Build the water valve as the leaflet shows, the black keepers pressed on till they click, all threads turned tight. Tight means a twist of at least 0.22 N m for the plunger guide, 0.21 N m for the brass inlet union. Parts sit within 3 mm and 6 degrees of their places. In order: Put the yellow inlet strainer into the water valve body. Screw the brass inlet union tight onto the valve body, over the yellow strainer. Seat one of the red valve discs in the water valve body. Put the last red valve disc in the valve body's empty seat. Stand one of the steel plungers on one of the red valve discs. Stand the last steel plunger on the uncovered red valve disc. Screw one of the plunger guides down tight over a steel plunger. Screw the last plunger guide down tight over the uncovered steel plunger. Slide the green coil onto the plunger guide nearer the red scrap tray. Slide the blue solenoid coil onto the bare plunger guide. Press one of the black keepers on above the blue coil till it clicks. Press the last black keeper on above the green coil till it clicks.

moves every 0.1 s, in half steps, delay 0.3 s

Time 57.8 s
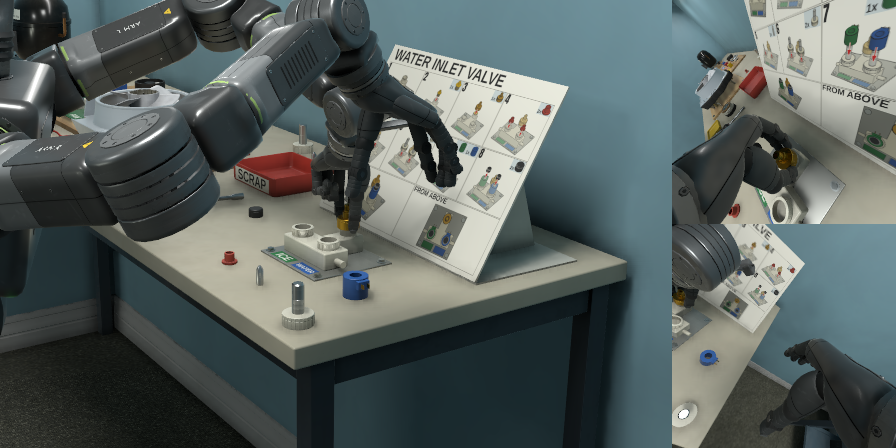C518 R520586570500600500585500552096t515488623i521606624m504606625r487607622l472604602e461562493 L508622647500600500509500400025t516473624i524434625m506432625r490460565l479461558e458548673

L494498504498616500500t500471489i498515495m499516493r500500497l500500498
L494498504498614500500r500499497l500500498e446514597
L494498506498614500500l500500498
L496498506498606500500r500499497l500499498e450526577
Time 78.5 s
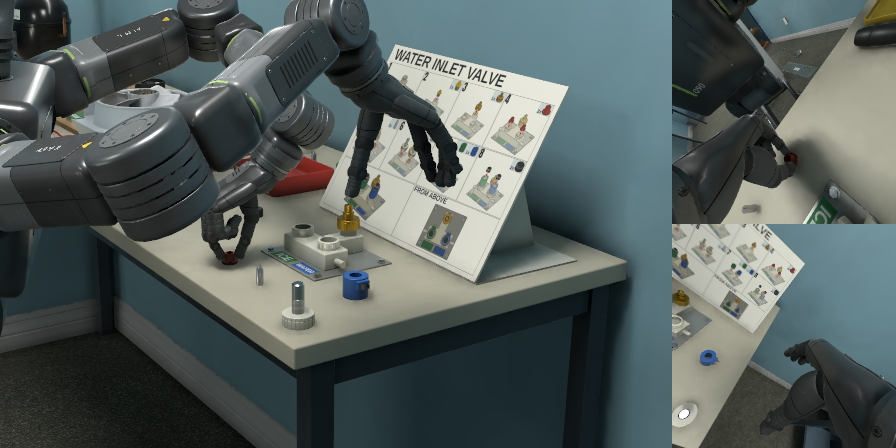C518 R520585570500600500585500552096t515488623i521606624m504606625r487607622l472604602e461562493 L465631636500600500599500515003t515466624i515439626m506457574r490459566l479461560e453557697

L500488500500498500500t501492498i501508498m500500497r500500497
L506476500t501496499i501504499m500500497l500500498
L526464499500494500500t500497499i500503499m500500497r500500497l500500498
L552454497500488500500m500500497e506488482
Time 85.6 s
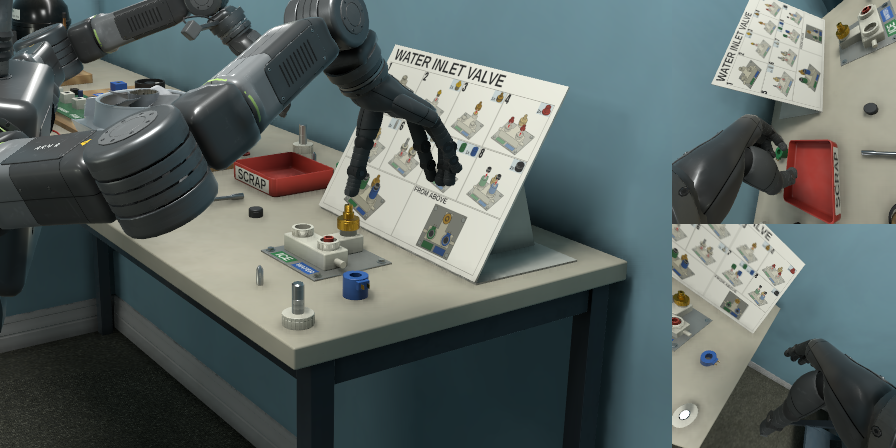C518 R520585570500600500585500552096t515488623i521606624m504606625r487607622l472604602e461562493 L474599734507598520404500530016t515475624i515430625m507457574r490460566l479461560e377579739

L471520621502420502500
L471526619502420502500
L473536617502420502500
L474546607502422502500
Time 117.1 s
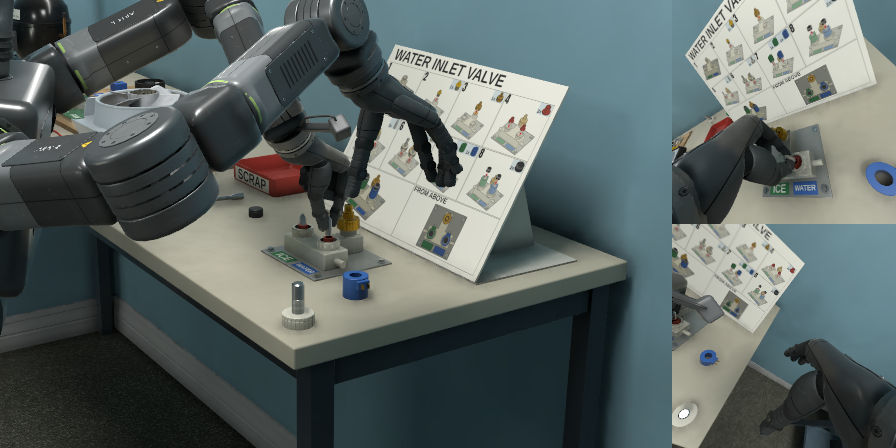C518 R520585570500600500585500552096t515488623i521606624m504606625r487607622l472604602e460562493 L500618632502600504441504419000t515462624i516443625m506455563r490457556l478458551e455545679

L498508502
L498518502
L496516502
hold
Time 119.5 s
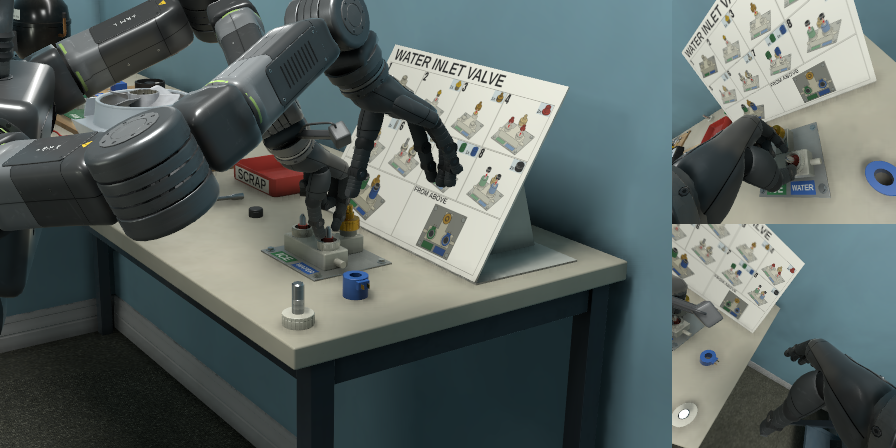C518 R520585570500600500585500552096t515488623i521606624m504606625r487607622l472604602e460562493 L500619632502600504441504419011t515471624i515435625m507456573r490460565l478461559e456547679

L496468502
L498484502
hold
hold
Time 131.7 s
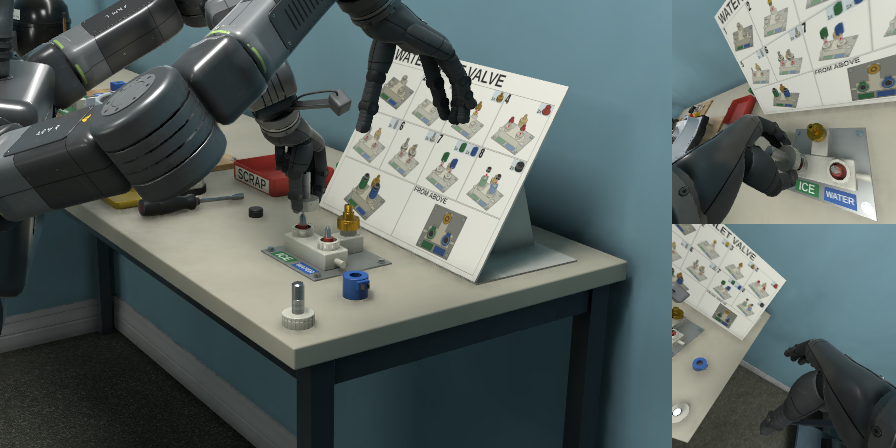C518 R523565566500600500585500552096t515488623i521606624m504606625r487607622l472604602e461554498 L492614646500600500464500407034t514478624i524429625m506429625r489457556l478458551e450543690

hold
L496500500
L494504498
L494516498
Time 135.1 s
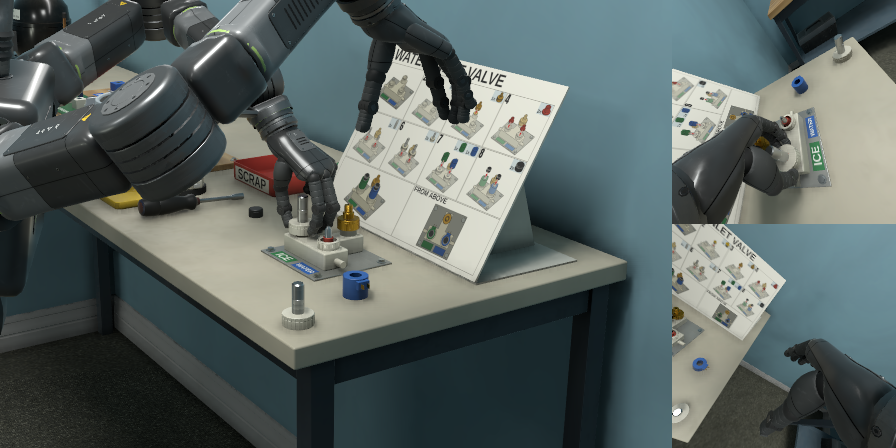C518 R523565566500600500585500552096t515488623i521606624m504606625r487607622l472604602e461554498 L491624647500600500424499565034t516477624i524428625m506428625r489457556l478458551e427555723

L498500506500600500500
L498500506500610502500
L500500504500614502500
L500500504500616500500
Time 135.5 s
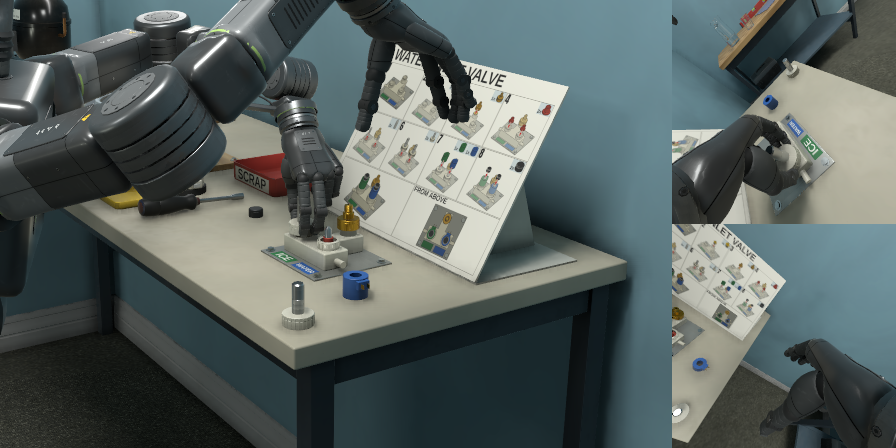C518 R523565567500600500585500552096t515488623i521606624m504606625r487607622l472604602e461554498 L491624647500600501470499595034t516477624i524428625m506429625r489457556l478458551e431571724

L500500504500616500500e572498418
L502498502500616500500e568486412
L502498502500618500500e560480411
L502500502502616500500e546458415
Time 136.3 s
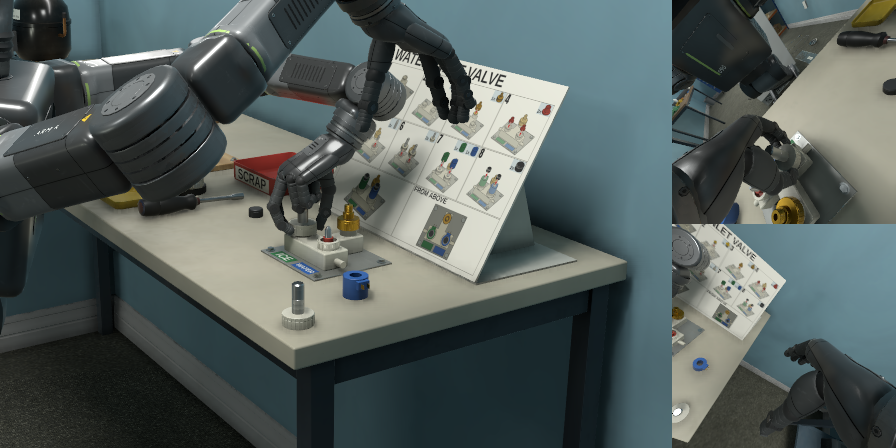C518 R523565566500600500585500552096t515488623i521606624m504606625r487607622l472604602e461554498 L491624647500600499595500532034t516477624i524428625m506428625r489457556l478458551e457573695

L498498502500552500500
Lt499485497i499510498m500510497
L498498502500502498500
hold
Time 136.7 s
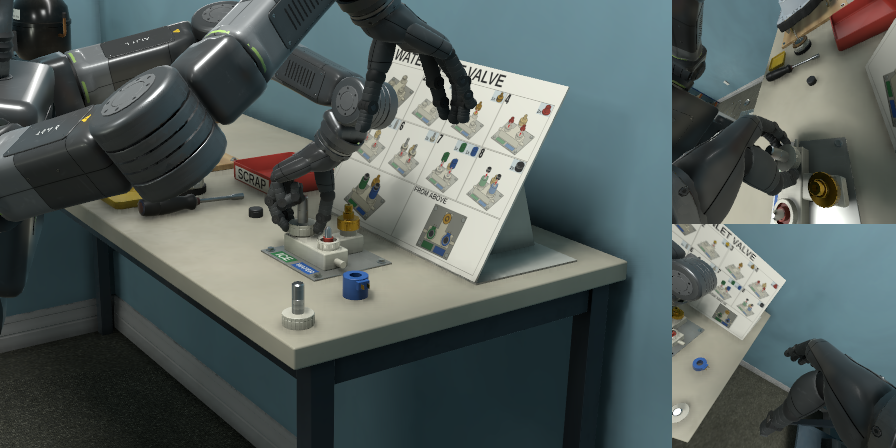C518 R523565566500600500585500552096t515488623i521606624m504606625r487607622l472604602e461554498 L491624646499600500585500447034t516477624i524428625m506428625r489457556l478458551e460562684

hold
L500498502500498500500t499491498i499505499m500505498
L500496502500492500500t500499500i500501500m500501500
L500492502500478500500t500501500i500499500m500499500e500496498
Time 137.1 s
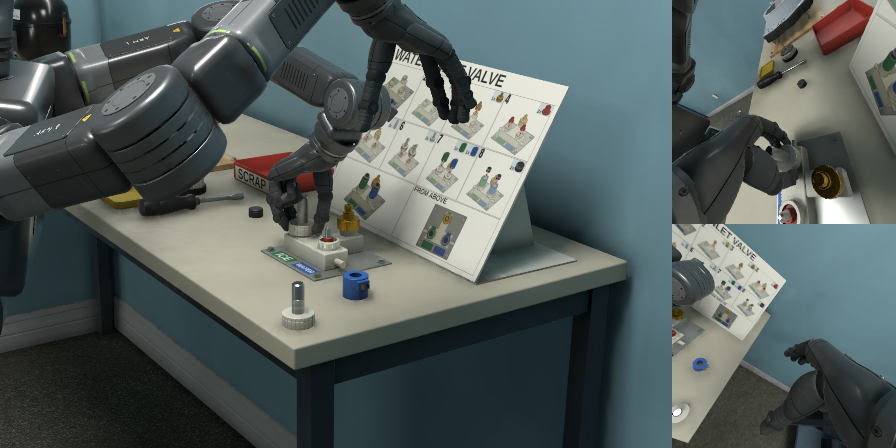C518 R523565567500600500585500552096t515488623i521606624m504606625r487607622l472604602e461554498 L491624646500600500581500441034t516477624i524428625m506429625r489457556l478458551e460561684

L500488502500458500500t501502500i500499500m500499500e498498504
L500480502500428500500t501502500i500498500m500499500e494498514
L500480502500404500500t500503500i500498500m500499500e489504530
L498484504500392500500t500506500i500495500m500496500r500502502l500501501e481502546
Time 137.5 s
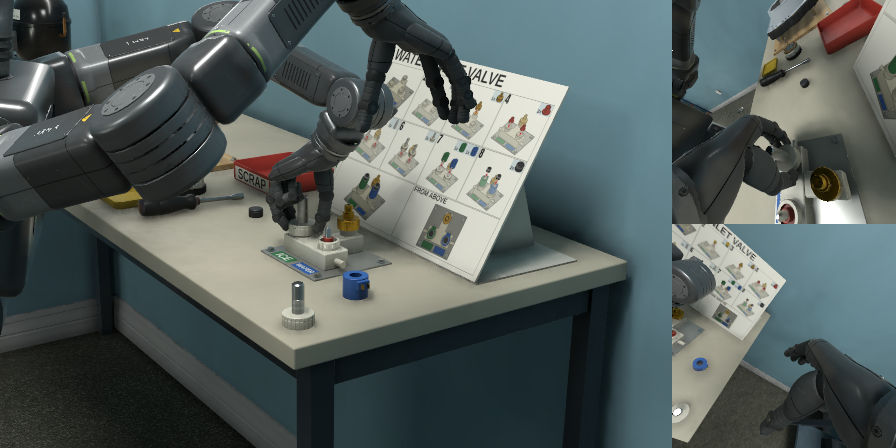C518 R523565566500600500585500552096t515488623i521606624m504606625r487607622l472604602e461554498 L491623647500600500585500447037t515479625i524427625m506427626r489457556l478458551e460561684

L496494506500388500500i500497500r500501504l501502505e471504563
L496498506500390500500t500503500r501503505l500501504
L494498504500390500500r500501506l501502504e454496575
L494500502498390500500l501501505e442508585
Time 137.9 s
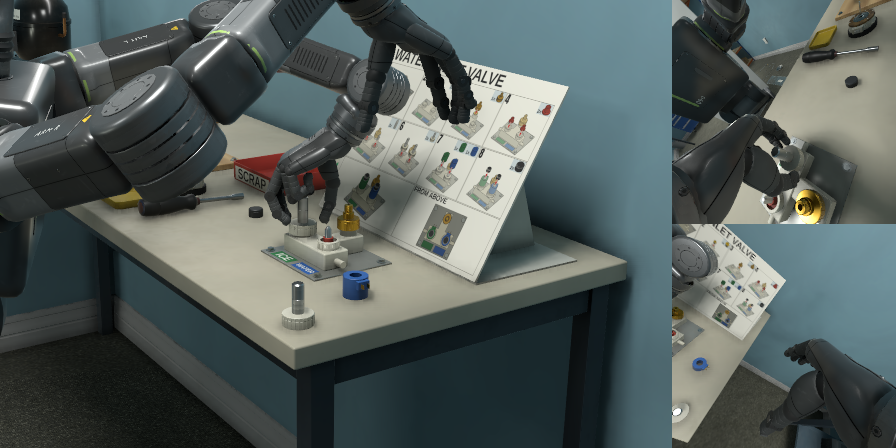C518 R523565566500600500585500552096t515488623i521606624m504606625r487607622l472604602e461554498 L492620647500600500600500508042t516482624i524424625m506425626r489458556l478458551e457561690

L496498502498388498500r500499503l501501504
L494498502500390498500r500500502e428492576
L494496500500390500500r500500502l500500501
L494498498500394498500e433460541
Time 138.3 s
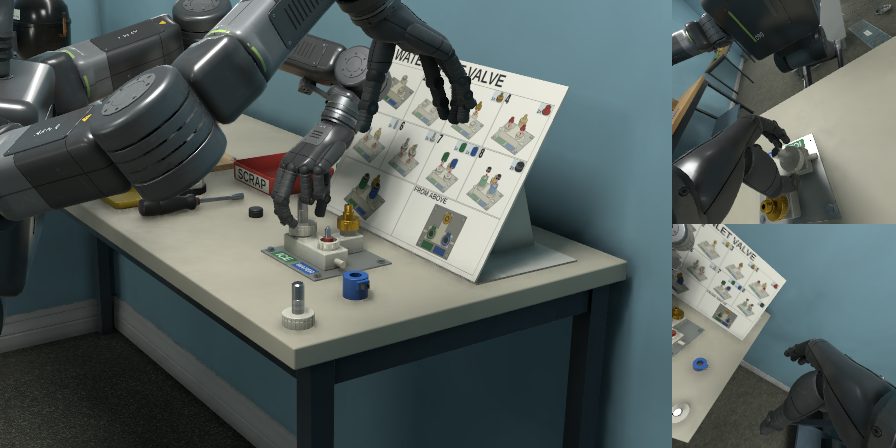C518 R523565566500600500585500552096t515488623i521606624m504606625r487607622l472604602e461554498 L491620647500600501563500577048t516485624i524422625m506422626r490460563l479461557e448561706

L496498498500396498500
L496498498500404498500e452424499
L496498498498414500500
L496496496498434500500e481404452
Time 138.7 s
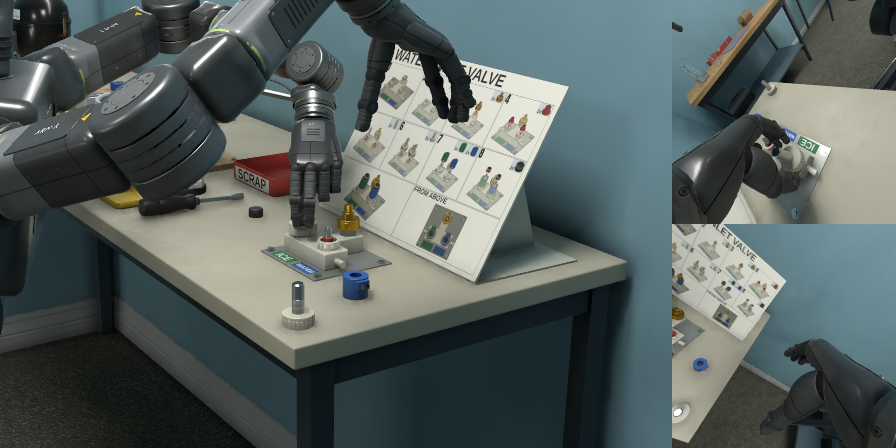C518 R523565567500600500585500552096t515488623i521606624m504606625r487607622l472604602e461554498 L491620647499600501498499600048t516485624i524422625m506422626r490460565l479461559e433557719

L498496496500450500500
L498498500502456500500e495432446
L498498500500456500500e497464468
L498498500500454500500e502486484
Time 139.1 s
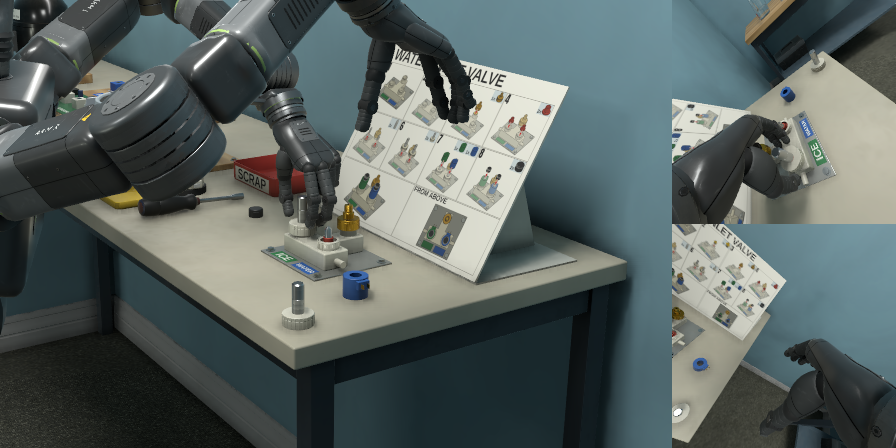C518 R523565567500600500585500552096t515488623i521606624m504606625r487607622l472604602e461554498 L491620647499600500434500575048t516485624i524422625m506422626r490460566l479461559e425539715

L498498500500452500500e506500498
L498498500500446498500e514522512
L498498498500430498500e530544517
L500498498500412500500e550554507
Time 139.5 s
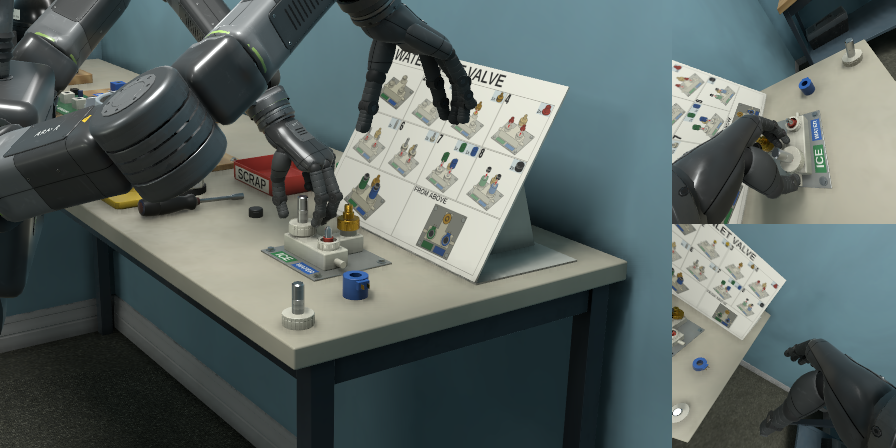C518 R523565566500600500585500552096t515488623i521606624m504606625r487607622l472604602e462554498 L491620647499600500416499554048t516485624i524422625m506422626r490460566l479461559e424529707

L500498500500398500500e566544479
L500496498500392500500
L498496496502388500500
L498498498502388500500e560484403
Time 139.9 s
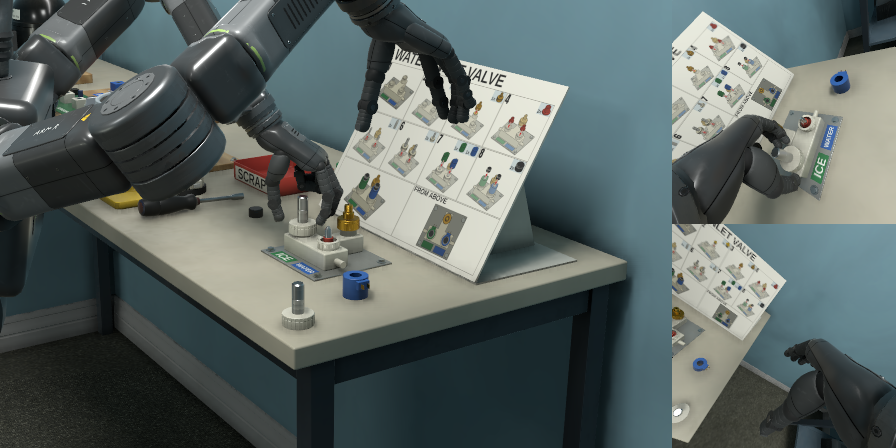C518 R523565567500600500585500552096t515488623i521606624m504606625r487607622l472604602e462554498 L490620647499600500400499503048t516485624i524422625m506422626r490460566l479461559e430537709

L498506500502388500500
L500512502502394500500
L498518502500426500500e535516447
L498516502500460500500
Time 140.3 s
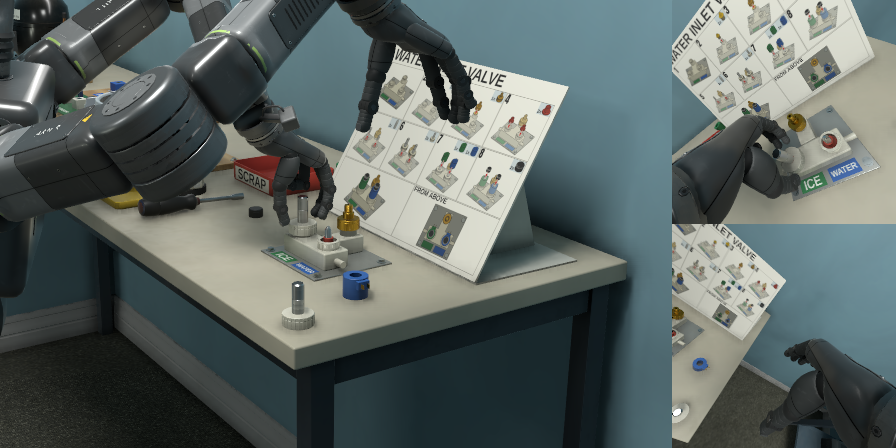C518 R523565566500600500585500552096t515488623i521606624m504606625r487607622l472604602e462554498 L491620646500600500428500430048t516485624i524422625m506422626r490460566l479461559e444537694

L498508502
L498502502500496500500
hold
hold
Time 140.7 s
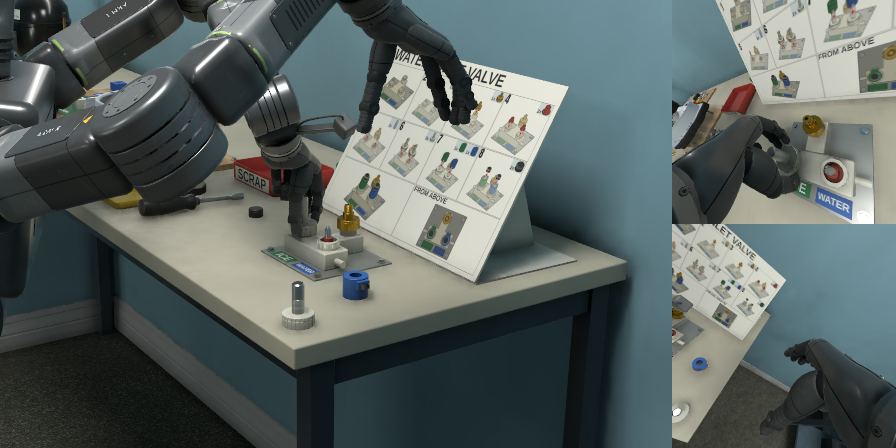C518 R523565566500600500585500552096t515488623i521606624m504606625r487607622l472604602e462554498 L491623646500600500475500403048t516485624i524422625m506422626r490460566l479461559e451540683

L498498502500502500500t499497500i500503500m500503500
L498498502500504500500t499495500i500505500m500505500
L498498502500508500500m500505500
L498498502500510500500t500495500i500505500m500505500
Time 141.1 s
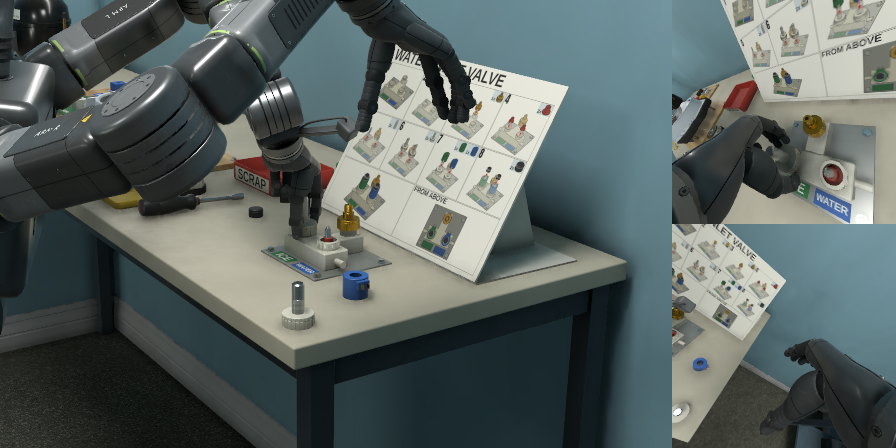C518 R523565566500600500585500552096t515488623i521606624m504606625r487607622l472604602e462554498 L491624646500600500477500403048t516485624i524422625m506422626r490460566l479461559e451540682

L498498502500514500500t500496500i500505500m500506500
L498498500498518500500t500495500i500505500
L496498500498532500500t500497499i499501499m500501499
L496498500500550500500t501491498i499504499m500504498r500500499l500500499
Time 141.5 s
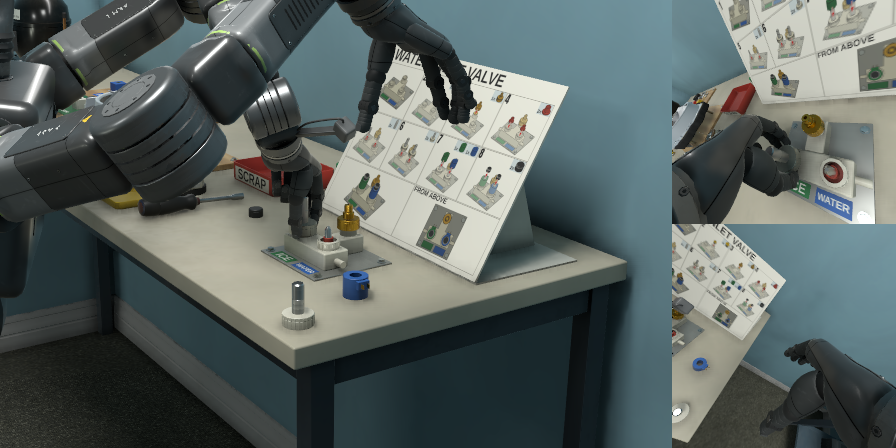C518 R523565566500600500585500552096t515488623i521606624m504606625r487607622l472604602e462554498 L491624647500600501472500404038t515480625i524427625m506427626r490460566l479461559e451540683

L496498500500574500500t501485496i499507498m500507497r500500497l501500497e471492549
L496498500498596500500t500483496i499509498m500509497
L494498502498606500500i499509498r500500497e446504587
L494498502498608500500i499510498r500500497l501499497
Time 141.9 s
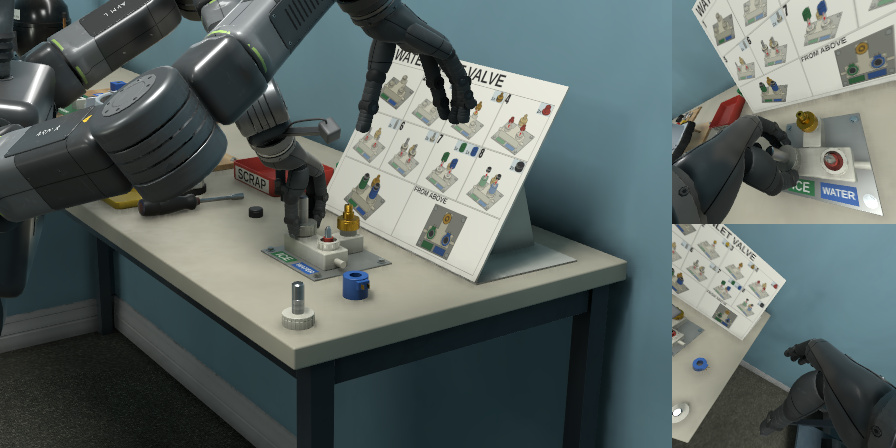C518 R523565566500600500585500552096t515488623i521606624m504606625r487607622l472604602e462554498 L491624647500600500456500410036t515479625i524428625m506428626r490460566l479461559e449539688

L496498502500610500500e436526591
L496498502500606500500r500500497
L496498502498596498500m500509497r500499497l500500498e448546573
L496498502498584500500
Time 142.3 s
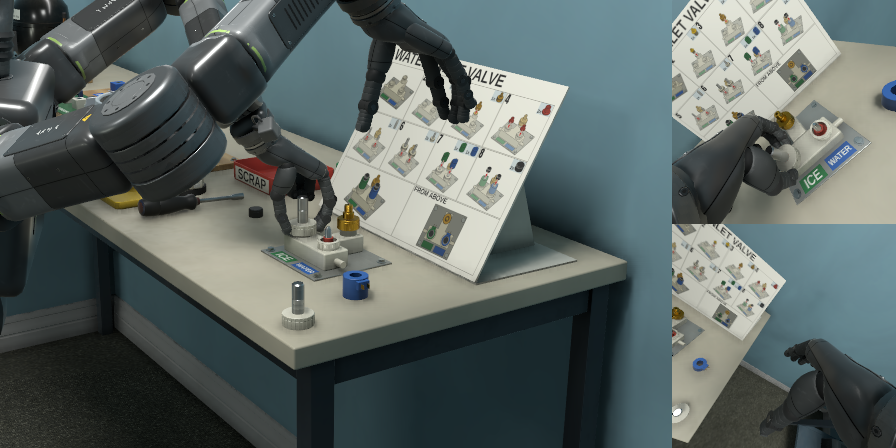C518 R523565567500600500585500552096t515488623i521606624m504606625r487607622l472604602e461554498 L491624647499600500405499469033t516477624i524428625m506429625r490460562l479461556e438540704

L498498502498574500500
L498498502498568500500m500510497r500499498l500499498e487536526
L498498502498566500500e497566530
L498498502500566502500e507582528
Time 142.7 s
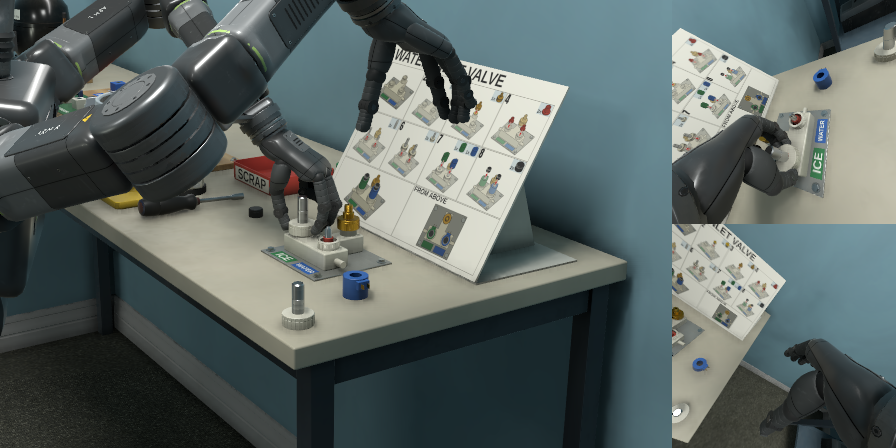C518 R523565567500600500585500552096t515488623i521606624m504606625r487607622l472604602e461554498 L491624647500600501407500538033t515477624i524428625m506428625r490459559l479460553e428548719

L498498502500570502500r499499499l500499499
L498498504498578502500e526564499
L498498504498586502500
L500498504500598502500
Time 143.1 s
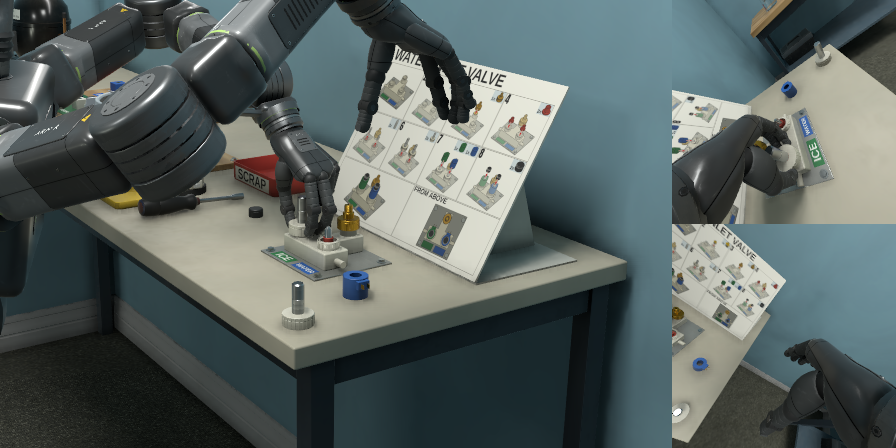C518 R523565567500600500585500552096t515488623i521606624m504606625r487607622l472604602e461554498 L491624647500600501436500577033t515477624i524429625m506429625r490458557l479459551e427559724

L500498502500608502500
L500498502500610502500e573520438
L500498502500608502500
L500498502500612502500e572502418
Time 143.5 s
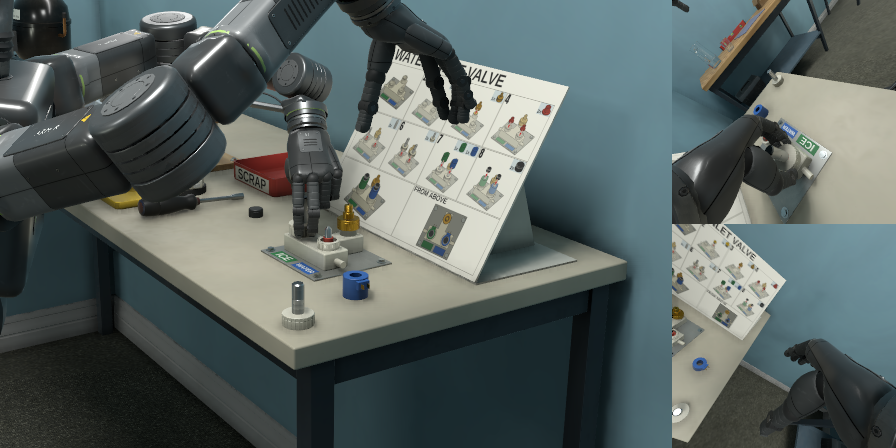C518 R523565566500600500585500552096t515488623i521606624m504606625r487607622l472604602e461554498 L491624647500600501493499600033t516477624i525428625m506428625r490458556l478458551e434571722

L500498502500610502500t499486497r500499499e566492415
L500496500502610500500
L500498500502612500500e548486417
L500498500502610500500e536454419
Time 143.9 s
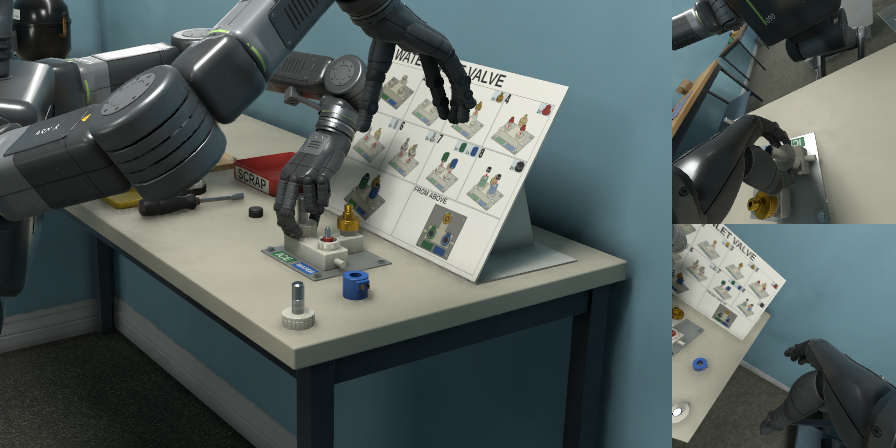C518 R523565566500600500585500552096t515488623i521606624m504606625r487607622l472604602e461554498 L491624647500600499567500574033t515477624i525428625m506428625r489458556l478458551e449574708

L500496500502610500500e524430423
L498496500502610500500e515444440
L496498500502600500500e507460458
L496496502502562500500
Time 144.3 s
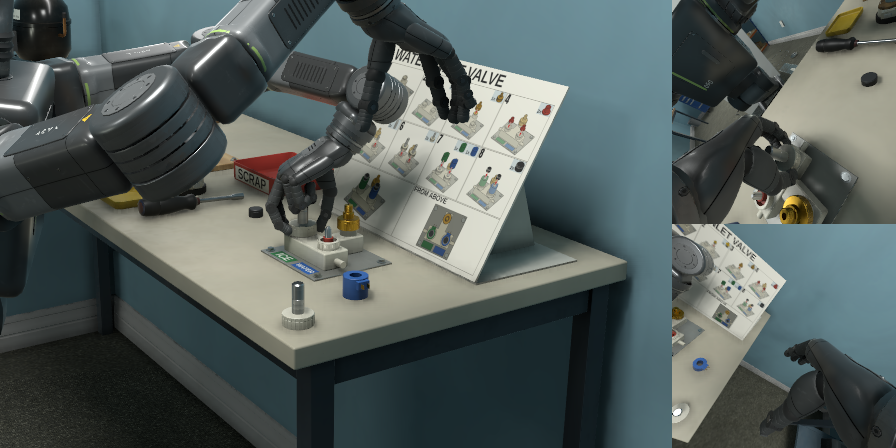C518 R523565567500600500585500552096t515488623i521606624m504606625r487607622l472604602e461554498 L491624647500600499600500504033t515477624i525428625m506428625r490457556l478458551e458569692

L498496502502522500500
hold
Lt501484496i498508498
Lt501489498i499506499m500506499
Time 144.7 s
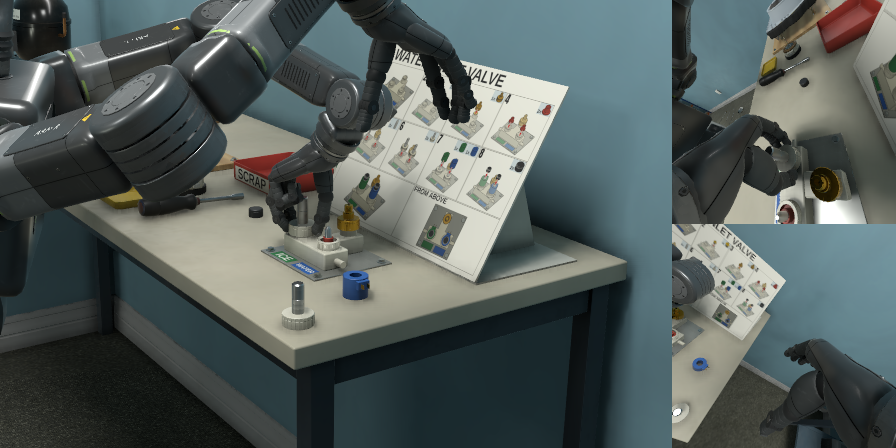C518 R523565566500600500585500552096t515488623i521606624m504606625r487607622l472604602e461554498 L491624647500600499582500442033t514477624i524429625m506429625r490457556l478458551e459560684

L498496500500498500500t500497500i500502500m500502500
L498496500500492500500t500501500i501500500m500499500
L498492500500476500500t500501500i500499500
L500486502500454500500t500502500i500498500m500498500
L500480502500426500500t500502500i499498500e494500516
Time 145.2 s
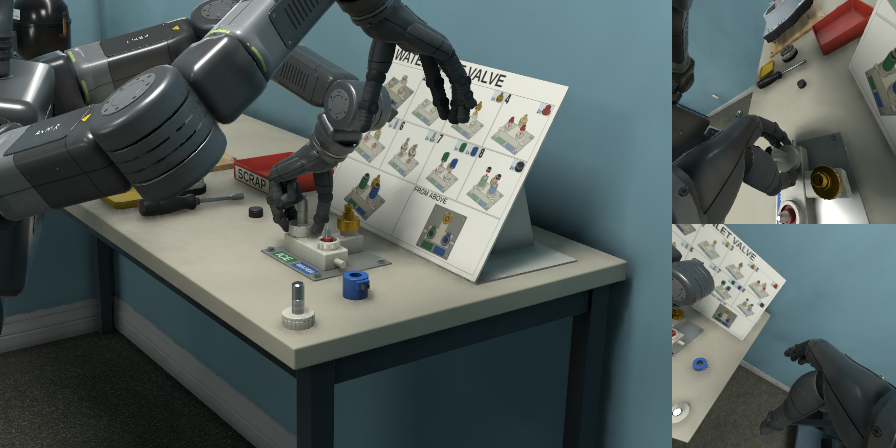C518 R523565566500600500585500552096t515488623i521606624m504606625r487607622l472604602e461554498 L491624647500600500581500441034t514478624i524429625m506428626r490457556l478458551e460560683

L500480502500402500500t500506500i499495500m500495500r500501502l500501501e487498530
L498486504500392500500t501505500r500502504l500501503e479502548
L496494504500390500500l501502506e471500561
L496500504500390500500r500501506
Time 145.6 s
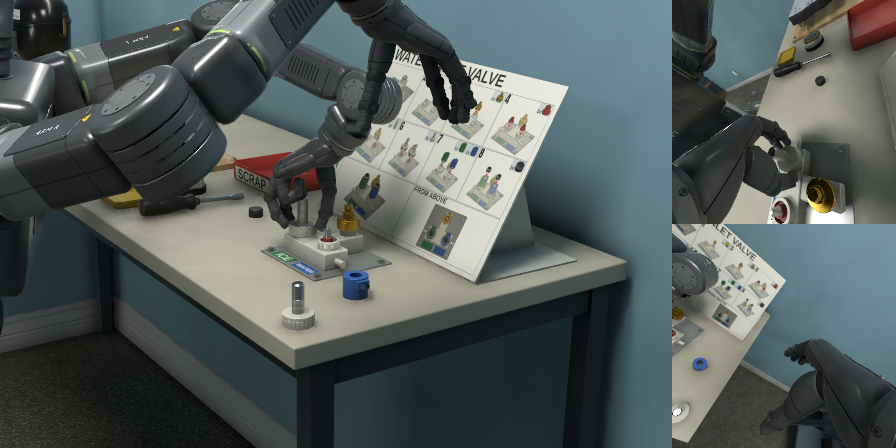C518 R523565566500600500585500552096t515488623i521606624m504606625r487607622l472604602e461554498 L491622647500600500596500471039t514480624i525426626m506426626r490457556l478458551e459561685

L496498504500390500500l501501503
L496496504500390498500r500500504l500500502
L494498504500388498500l500500502
L494498502500388498500r500500502
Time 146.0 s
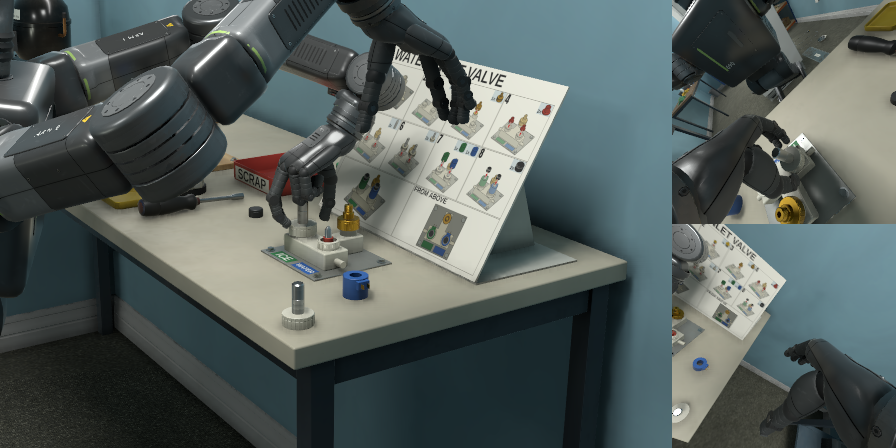C518 R523565566500600500585500552096t515488623i521606624m504606625r487607622l472604602e461554498 L492620647500600501587500548048t515485624i524422626m506421626r490459560l478461556e453560697

L494498500500390498500r500500502l500500502e425474560
L496498500498394498500e431454540
L496498500498400498500l501500501
L496500498500408500500e456448507
